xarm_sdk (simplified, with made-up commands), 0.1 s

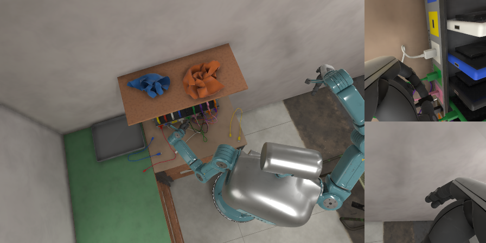R 472 -23 654, 0 0 -100, 100 0 0, 96, tips 15 -12 123, 21 106 124, 4 106 125. L 272 546 96, 96 -24 -11, 8 -13 99, 1, tips 18 -35 106, 19 -58 108, 6 -45 63. Base. Camera -202 248 1653, 27 21 -94, 39 -92 -9
right.set_servo_cartesian([472.4, -22.7, 653.9, -179.9, 0.1, 90.1])
right.set_gripper_position(850)
right.move_thumb(15.0, -12.0, 123.1)
right.move_index(21.2, 105.6, 124.3)
right.move_middle(4.0, 106.3, 125.3)
left.set_servo_cartesian([271.6, 546.1, 96.1, 96.5, -6.0, 75.3])
left.set_gripper_position(8)
left.move_thumb(17.6, -35.5, 105.7)
left.move_index(19.5, -58.0, 108.1)
left.move_middle(6.3, -44.7, 62.9)
base.move(0.0, 0.0, 0.0)

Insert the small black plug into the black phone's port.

right.set_servo_cartesian([472.4, -22.8, 653.9, -179.8, 0.1, 90.1])
left.set_servo_cartesian([290.3, 554.5, 94.3, 89.1, -3.6, 70.5])
left.set_gripper_position(0)
left.move_thumb(18.7, -42.4, 102.4)
left.move_index(19.9, -50.5, 103.7)
left.move_middle(6.3, -44.8, 62.9)
base.move(0.1, 0.1, 0.0)
